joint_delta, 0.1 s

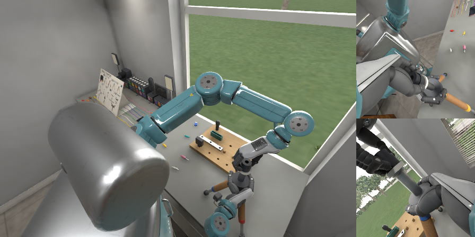R joints 49 4 -83 97 150 41 -18, 421 228 233, 9 99 -9, 100 -9 -3, 35, tips 16 21 124, 24 75 124, 6 68 124. L joints 123 30 -117 80 144 -106 -126, 422 201 340, 0 0 -100, 99 15 0, 29, tips 16 -27 124, 25 -69 125, 6 -71 125. Torso joints 344. Base. Camera 215 -142 863, -4 76 -65, 100 0 -6

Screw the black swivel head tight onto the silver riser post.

R500500500499496497500485t499514498i499490499m499495498 L495496502499492496487485t502468488i497520494m500516494 B500500500
